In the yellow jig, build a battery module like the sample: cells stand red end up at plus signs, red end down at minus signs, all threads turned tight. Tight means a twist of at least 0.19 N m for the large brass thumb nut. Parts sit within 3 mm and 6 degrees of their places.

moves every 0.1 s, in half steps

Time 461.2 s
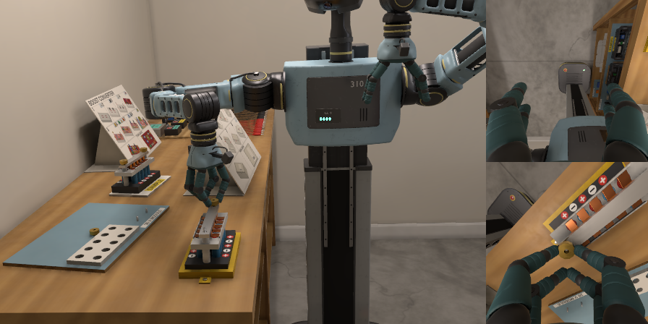C516 R473605541500600500422500437017t518483630i519516630m481506627r481495627e439556609 L586551550500600500400500510112t519566631i519434631m481434631r481566631e659513563

R527498511500664500500t500511496i500481492r500508496
R528498505500664500500t500510496i500482493m500494497r500506497
R528498499500664500500t500508497i500484494m500496498r500504498
R527498493500664500500t500507498i500486495m500497499r500503499
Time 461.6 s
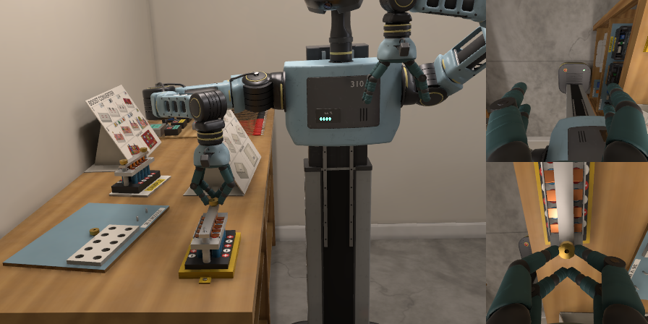C516 R477605542500600500402500522018t518483630i519517631m481507627r481494627e439557608 L586551550500600500400500510112t519566631i519434631m481434631r481566631e659513563

R523498488500664500500m500498499r500502499e503502474
R522498484500664500500i500487495
R516498480500664500500t501507498m500499499r500501499
R512498477500664500500t501506498i500488496m500499500
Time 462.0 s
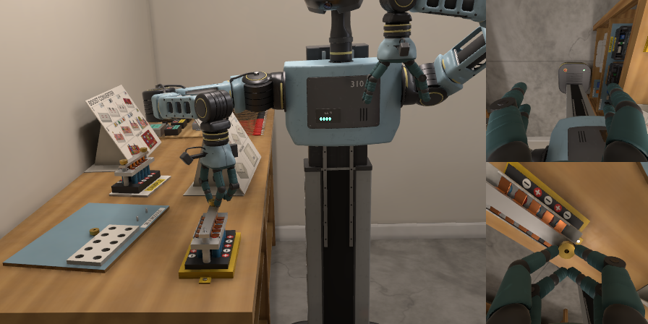C516 R480605539500600500457500590018t518482630i519517631m481507627r481494628e440558604 L586551550500600500400500510112t519566631i519434631m481434631r481566631e659513563

R505498476500664500500r500501500
R499498476500664502500
R492498477500662502500
R488498479500662502500
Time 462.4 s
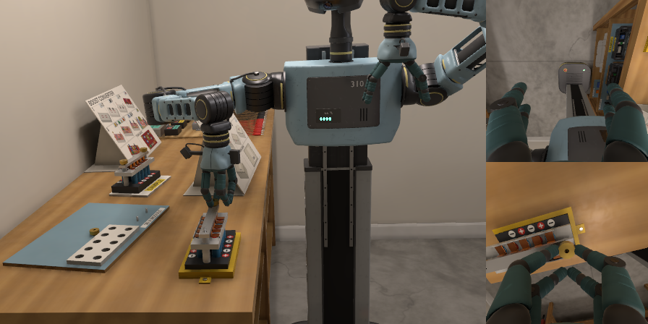C516 R480605535500600501543499590018t519482630i519517631m481507628r481493628e441559600 L586551550500600500400500510112t519566631i519434631m481434631r481566631e659513563

R484498482498662502500t500505499i500489497r500501500
R479498488498664500500m500500499
R477498493498664500500i500490497m500501500r500499500
R476498499500664500500t500504499i500491497m500502501e497492508
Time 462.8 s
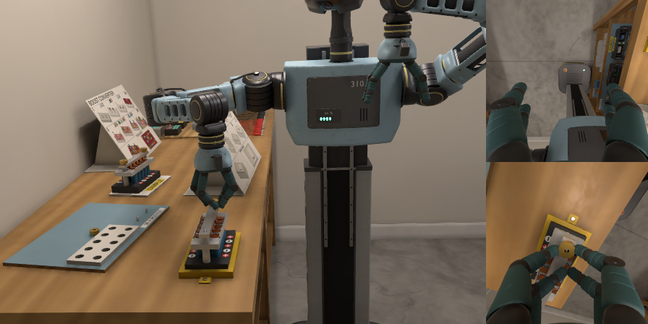C516 R477605533500600500597500523019t519482631i519517631m481508628r481493628e441559600 L586551550500600500400500510112t519566631i519434631m481434631r481566631e659513563

R477500506500664500500t500503499i500493497m500503501r500497500
R479498510500656500500t500502499i500494498m500504501r500496501
R485498508500614500500m500503501
Rt500505498i500492497m500499500r500501500
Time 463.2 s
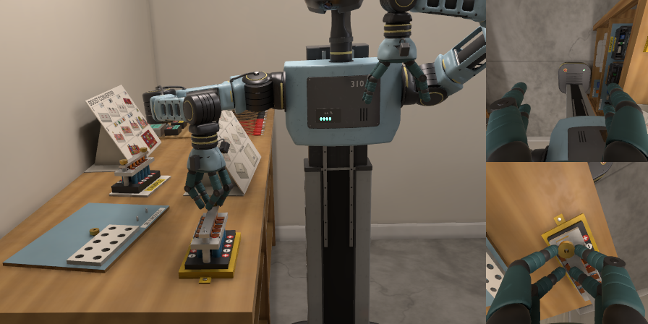C516 R474605533500600500582500443019t519481631i519517631m481511629r481490629e440558602 L586551550500600500400500510112t519566631i519434631m481434631r481566631e659513563

Rt500508498i500487496m500493498r500506498
Rt500510497i500483494m500490496r500510496
hold
Rt500509497i500486494m500496498r500504498
Rt500505499i500493498m500498500r500502500
Rt500500501i500501500m500501500r500499500
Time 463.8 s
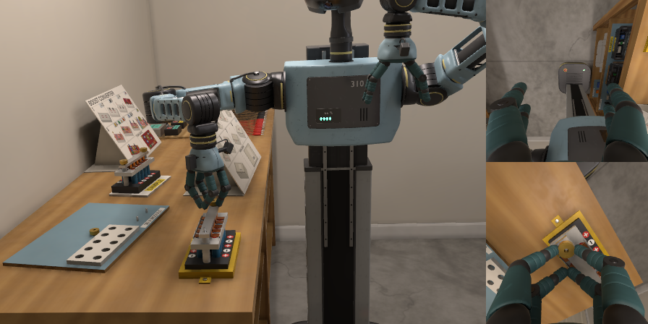C516 R473605534500600500575500434019t519482631i519517631m481507628r481494628e440558602 L586551550500600500400500510112t519566631i519434631m481434631r481566631e659513563

R504496500500482500500t500498500i500502500m500502500r500498500
R508498497500448500500t500496500i500504500m500504500r500496500
R515498496500406500500t500493499i500507499m500511501r500489501
R521498496500372502500m500512502r500487502
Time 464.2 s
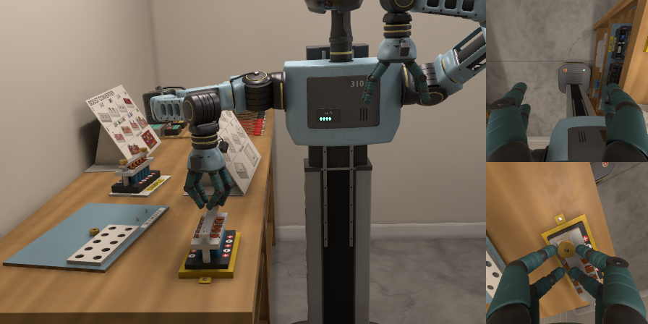C516 R474605533500600500592500460030t519476631i519522631m481514629r481487629e441558601 L586551550500600500400500510112t519566631i519434631m481434631r481566631e659513563

R524498499500352502500t500498500i500503500m500511502r500488502
R528498503500342500500m500507502r500492502
R527498507500340500500m500505501
R525498513500338500500t500501500m500503501
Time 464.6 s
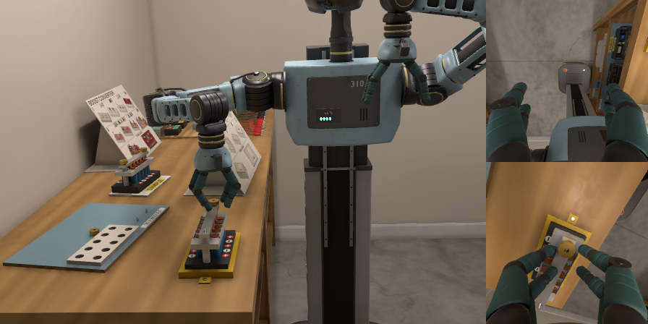C516 R478604533500600500590500543032t519475631i519524631m481522631r481477631e441559599 L586551550500600500400500510112t519566631i519434631m481434631r481566631e659513563

R522498518500338500500e498494504
R518500522500336500500r500499500
R513500526500336500500
R507500527500336500500
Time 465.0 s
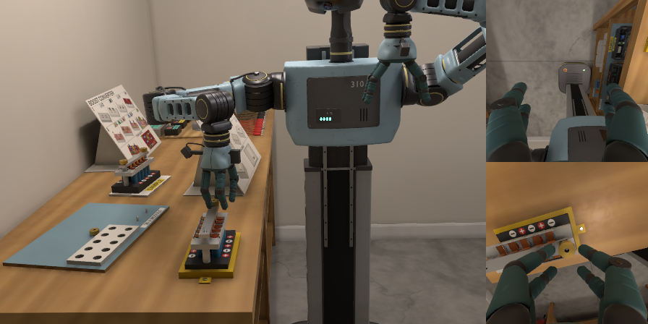C516 R481605536500600500523500597032t519476631i519524631m481524631r481476631e441558600 L586551550500600500400500510112t519566631i519434631m481434631r481566631e659513563

R501498526500338500500
R495498528500338500500
R489498525500338500500
R486498523500336500500
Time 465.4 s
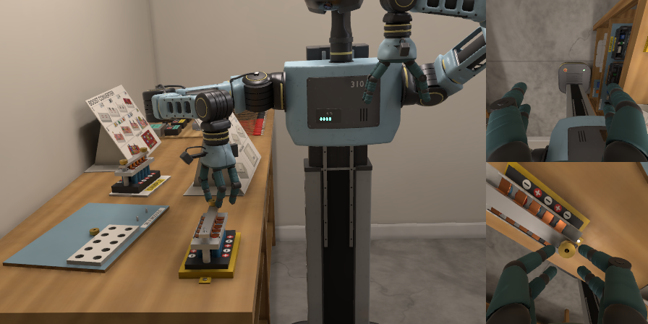C516 R480604540500600500438500579032t519476631i519524631m481524631r481476631e440558604 L586551550500600500400500510112t519566631i519434631m481434631r481566631e659513563

R482498516500336500500
R479498512500336500500
R477500508500336500500
R476498501500336500500
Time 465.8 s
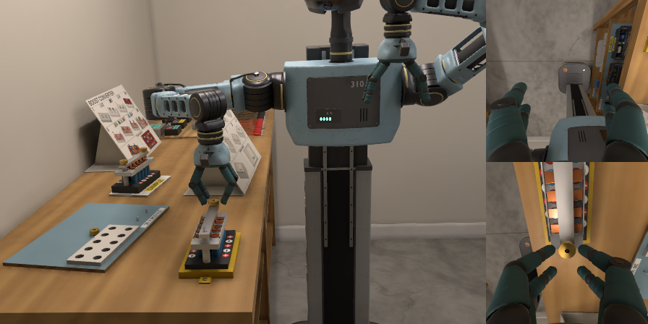C516 R476604542500600500400500501032t519476631i519524631m481524631r481476631e439557608 L586551550500600500400500510112t519566631i519434631m481434631r481566631e659513563

R476498495500336502500
R479498492500336502500
R481500486500336502500
R486498482500338500500e499498486
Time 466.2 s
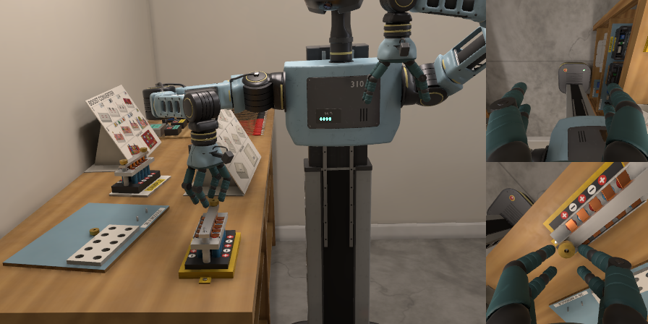C516 R473604540500600500437500422032t519476631i519524631m481524631r481476631e439557609 L586551550500600500400500510112t519566631i519434631m481434631r481566631e659513563

R492498479500338500500
R496498477500336500500
R500500482500362500500
R501498488500410500500
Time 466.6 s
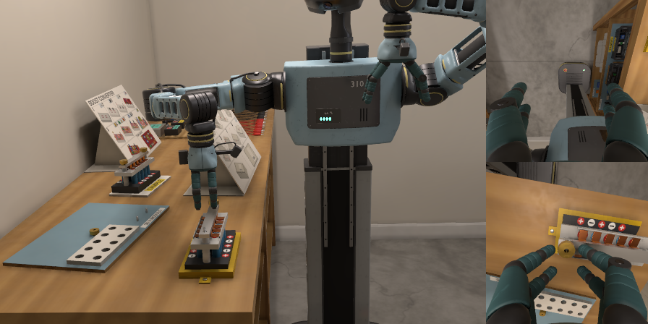C516 R472604537500600500515500401032t519476631i519524631m481524631r481476631e440557606 L586551550500600500400500510112t519566631i519434631m481434631r481566631e659513563

hold
hold
hold
hold
R502500502t500505500i500495500m500495500r500504500
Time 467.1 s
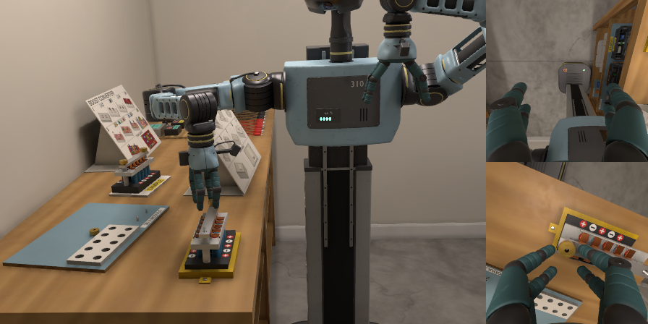C516 R472604536500600500527500404032t519476631i519524631m481524631r481476631e440557605 L586551550500600500400500510112t519566631i519434631m481434631r481566631e659513563

hold
Ri500495500m500495500r500504500
R502500502500506500500t500504500i500496500m500496500r500504500
R501500508500536500500t500502500i500495499m500496499
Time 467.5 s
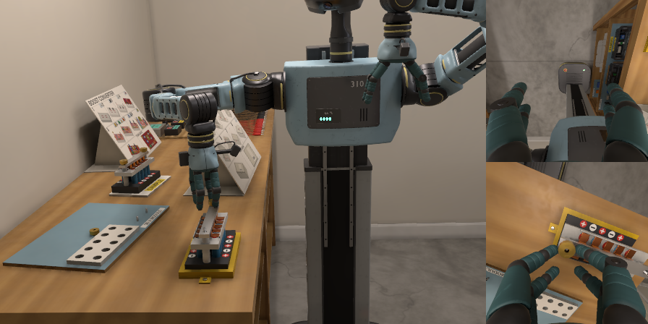C516 R472605536500600500526500404022t519481631i519519631m481518631r481481631e440557605 L586551550500600500400500510112t519566631i519434631m481434631r481566631e659513563

R501500514500574500500t500508497i500486495m500488495r500512496
R504500521500612500500t500514494i500478490m500480491r500519492
R506498523500638500500t500515494i500477489m500481491r500519491
R511498525500654500500t500515494i500477490m500487494r500514494
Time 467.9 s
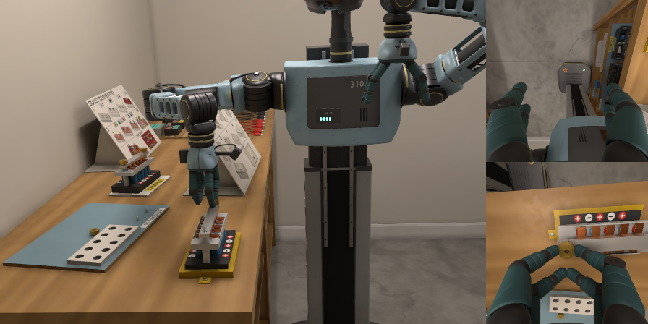C516 R472605538500600500477500403017t519483630i519517630m481505626r481493626e439557607 L586551550500600500400500510112t519566631i519434631m481434631r481566631e659513563

R516498524500660500500t500514495i500478491m500491497r500509496
R520498520500662500500t500513495i500479491m500493497r500508497
R525498515500664500500t500512496i500480492m500494497r500506497
R527498509500664500500t500511497i500482493m500496498r500505498
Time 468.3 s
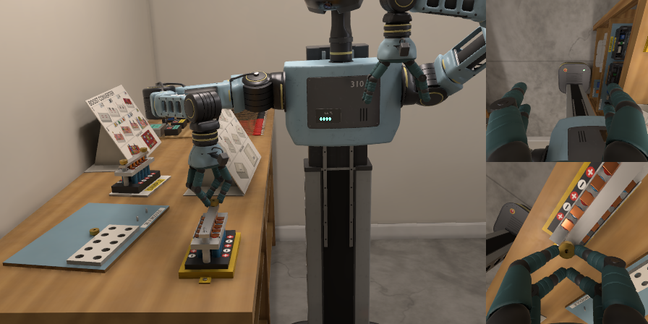C516 R474605541500600500410500456017t518483630i519517631m481505627r481493627e439557609 L586551550500600500400500510112t519566631i519434631m481434631r481566631e659513563

R528498505500664500500t500510497i500484494m500497499r500503499
R528498499500664500500t500509497i500485494m500498499r500502499e500500482
R527498493500664500500t500507498i500487496m500500501r500501500
R523498488500664500500t500506499i500489497m500502501r500498501
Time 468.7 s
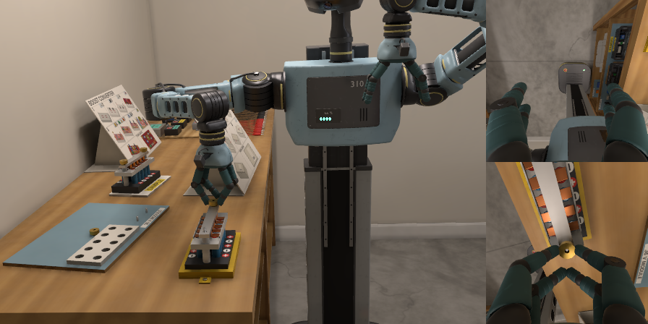C516 R478605541500600500410500543018t518483630i519517631m481506627r481492627e440557607 L586551550500600500400500510112t519566631i519434631m481434631r481566631e659513563

R520498484500664500500t500505499i500491497m500503501r500497501
R516498480500664500500t501504499i500492497m500504501r500496501
R510498477500664500500t501503499i500494498m500505502r500495502
R505498476500662500500t500502499i500495498m500505501r500495501
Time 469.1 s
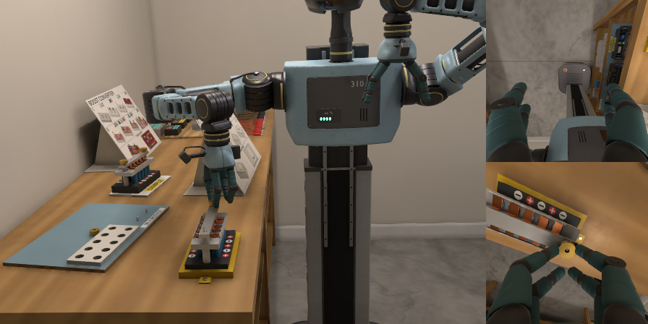C516 R481605538500600500478500597019t519483631i519518631m481510629r481489629e440558602 L586551550500600500400500510112t519566631i519434631m481434631r481566631e659513563

R499498476500662500500m500504501r500496501
R494498479500664502500m500502500r500498500
R488498481500664502500t500505498i500489497m500496499r500504499e501498490
R484498484500664502500t500509497i499484495m500491497r500509497
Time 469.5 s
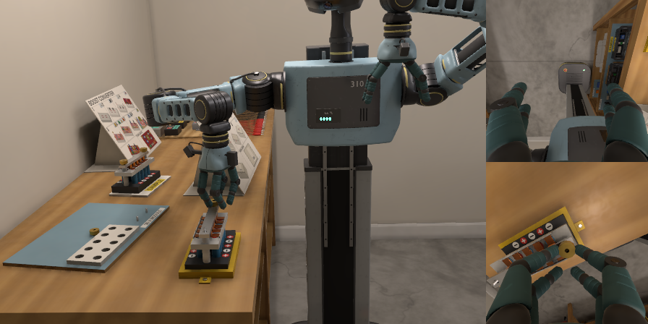C516 R480605534500600501562500578019t518482631i519518631m481512629r481486629e441559600 L586551550500600500400500510112t519566631i519434631m481434631r481566631e659513563

R481498488498664500500t501511496i499482493m500488495r500512495
R479498494498664500500i499483493m500491496r500509496
R476498499498664500500t500509497i499486494m500498499r500502499
R477498506500662500500t500507498i499489496m500501501r500499501
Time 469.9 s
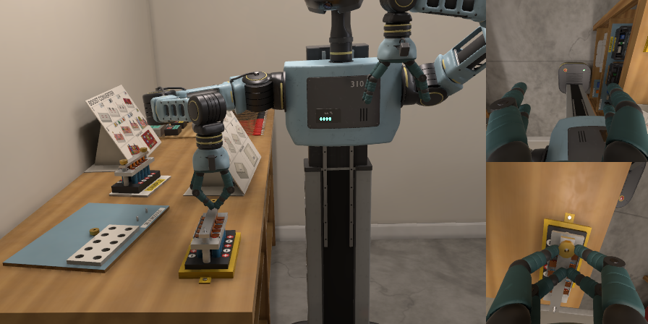C516 R476605533500600500600500500018t519483631i519517631m481506627r481493627e441559600 L586551550500600500400500510112t519566631i519434631m481434631r481566631e659513563

R479498510500654500500t500506498i499490496m500502501r500498501
R485498508500614500500t500505498i499491497m500503501r500497501
Rt500505499i499492498m500503501r500497501
Rt500504499i499493498m500503501r500497501
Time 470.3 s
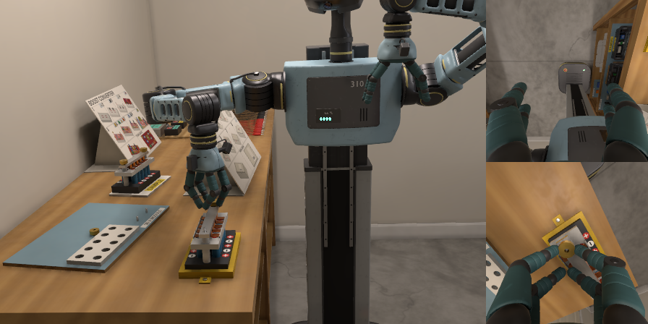C516 R473605534500600500577500437018t518482631i519517631m481508628r481490628e440558602 L586551550500600500400500510112t519566631i519434631m481434631r481566631e659513563

Rt500506498i499491497m500501500r500499500
Ri499491497
Ri499491497
Rt500503499i500495498
R502496502t500499500i500500501
R504496500500482500500t500498500i500502500m500503500r500497500
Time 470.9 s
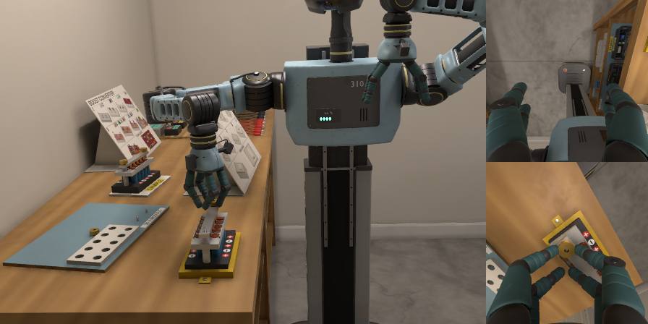C516 R473605534500600500575500434020t518482631i519518631m481509628r481489628e440558603 L586551550500600500400500510112t519566631i519434631m481434631r481566631e659513563

R508496497500448500500t500496500i500504500m500505501r500495501
R517498496500406500500t500494500i500506499m500510501r500491501
R523498494500372500500t500496500m500510502r500491502
R526498499500352502500m500509502r500492502e504502484
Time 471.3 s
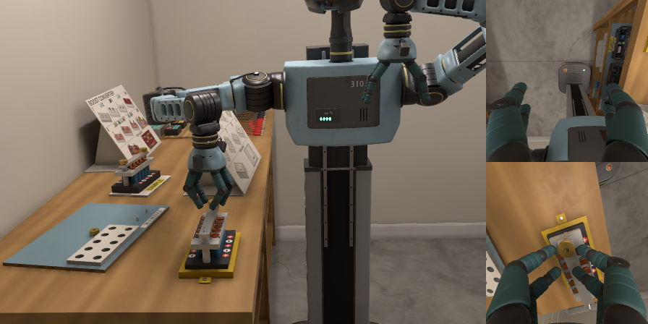C516 R475604533500600500595500469030t518476631i519523631m481517629r481482629e441559601 L586551550500600500400500510112t519566631i519434631m481434631r481566631e659513563

R526498503500344502500i500501500m500506502e503498486
R525498509500340502500m500504501r500497501e503494488
R525498513500338500500
R522500518500336500500
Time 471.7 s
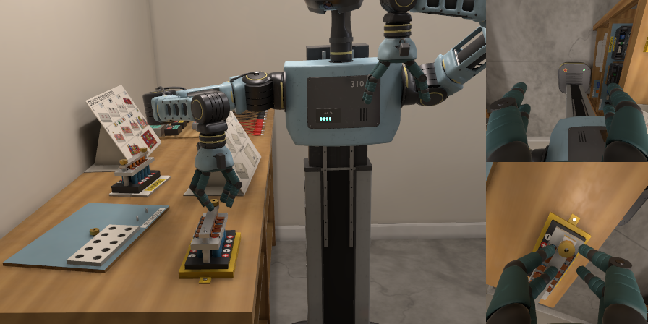C516 R479604533500600500585500553032t518476631i519524631m481523631r481477631e441558599 L586551550500600500400500510112t519566631i519434631m481434631r481566631e659513563

R518500522500336500500r500499500
R511500525500336500500
R507498527500336500500
R501498526500338500500
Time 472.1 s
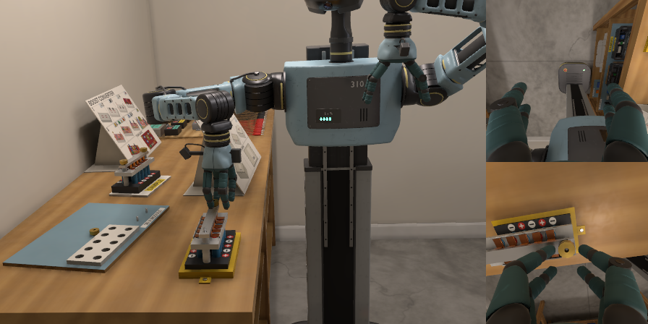C516 R481605537500600500512500599032t518476631i519524631m481524631r481476631e441558601 L586551550500600500400500510112t519566631i519434631m481434631r481566631e659513563

R495498526500338500500
R491498525500338500500
R486498523500336500500
R482498518500336500500
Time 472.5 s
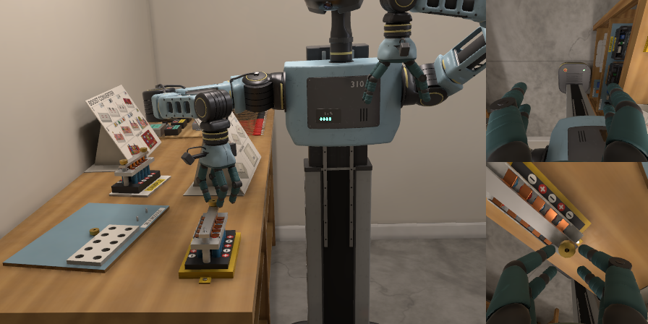C516 R480604541500600500430500571032t518476631i519524631m481524631r481476631e440557605 L586551550500600500400500510112t519566631i519434631m481434631r481566631e659513563

R479498512500336502500
R477500508500336502500
R476500501500336500500
R476498495500336500500
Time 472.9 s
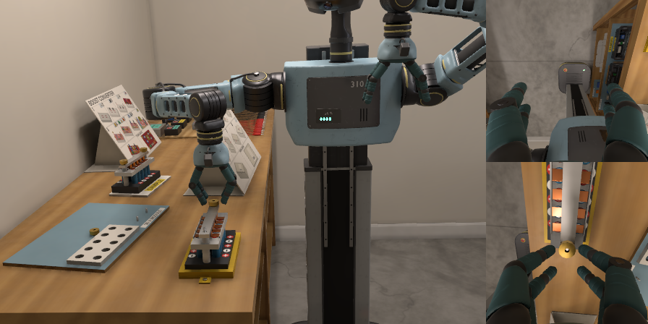C516 R476604542500600500401500489032t518476631i519524631m481524631r481476631e439557609 L586551550500600500400500510112t519566631i519434631m481434631r481566631e659513563

R479498490500336500500
R481498486500336500500
R486500482500338500500e499498486
R492498479500338500500
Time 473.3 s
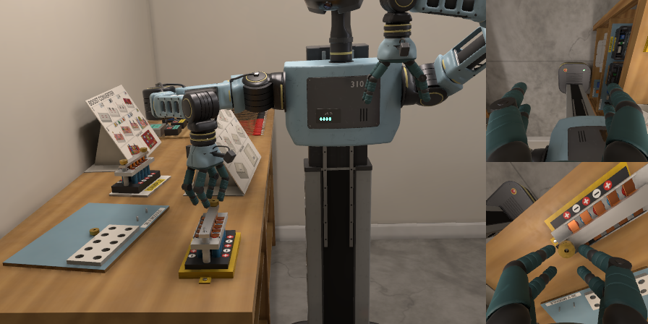C516 R472604540500600500446500416032t518476631i519524631m481524631r481476631e439557608 L586551550500600500400500510112t519566631i519434631m481434631r481566631e659513563

R496498477500336500500
R500498482500362502500
R501498488500410500500
hold
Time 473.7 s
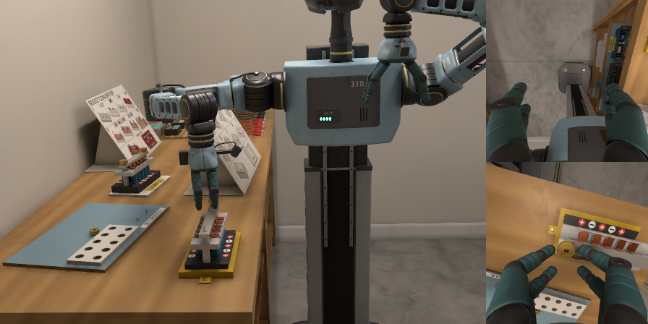C516 R472604536500600500520500402032t518476631i519524631m481524631r481476631e440557605 L586551550500600500400500510112t519566631i519434631m481434631r481566631e659513563

hold
hold
hold
hold
R502500502t500505500i500495500m500496500r500505500
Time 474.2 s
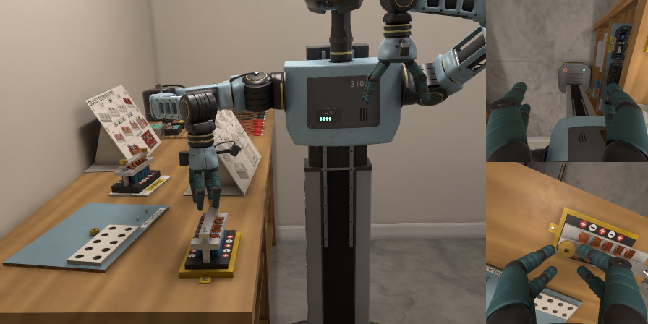C516 R472604536500600500527500404031t518476631i519524631m481523631r481476631e440557605 L586551550500600500400500510112t519566631i519434631m481434631r481566631e659513563

hold
Ri500495500m500496500
R502500502498506502500t500504500i500496500m500496500r500504500
R501500506498530502500i500496499m500496499r500504499
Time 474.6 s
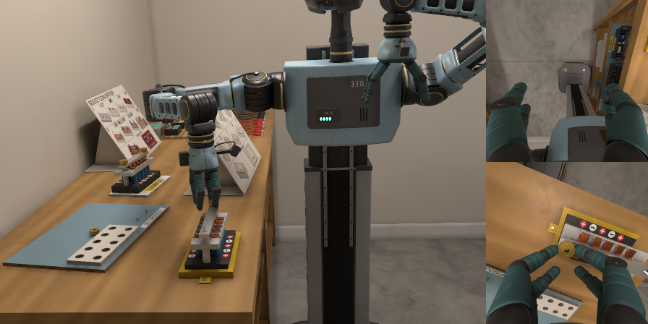C516 R472605536500600500525500403021t518481631i519519631m481519631r481482631e440557605 L586551550500600500400500510112t519566631i519434631m481434631r481566631e659513563

R501500512500562500500t500508497i500487495m500488496r500512496
R502500518500600500500t500513495i500479491m500481492r500519492
R506498523500630500500t500515494i500477490m500481491r500519491
R510498523500650500500t500515494i500477490m500486494r500514494
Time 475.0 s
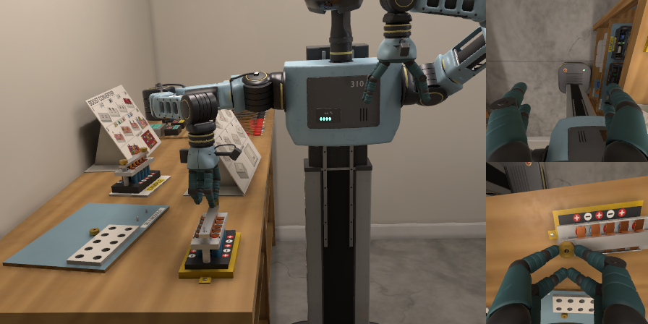C516 R472605539500600500472500404017t518483630i519517630m481506626r481494626e439557607 L586551550500600500400500510112t519566631i519434631m481434631r481566631e659513563

R516498524500660500500t500514495i500479492m500492497r500509497
R520498520500662500500t500513496i500481493m500494498r500507498
R524498517500664500500t500511496i500483493m500495498r500505498
R525498511500664500500t501509497i500485495m500497499r500502499
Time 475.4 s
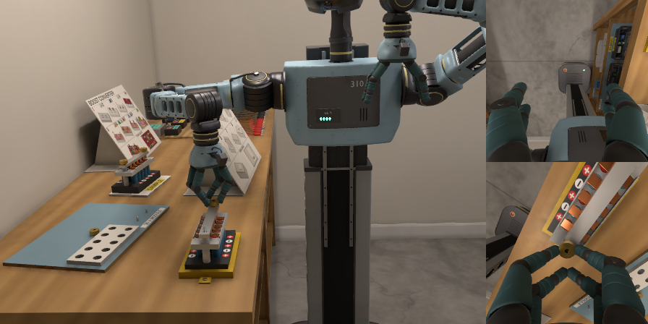C516 R475605542500600500408500461017t518483630i519517631m481507627r481494627e439557609 L586551550500600500400500510112t519566631i519434631m481434631r481566631e659513563

R525498507500656500500t501507498i500488496m500501500r500499500
R520498504500614500500t501505499i500491497m500503501r500497501
Rt500504499i500493498m500504502r500496502
Rt500504499i500494498m500504502r500495502
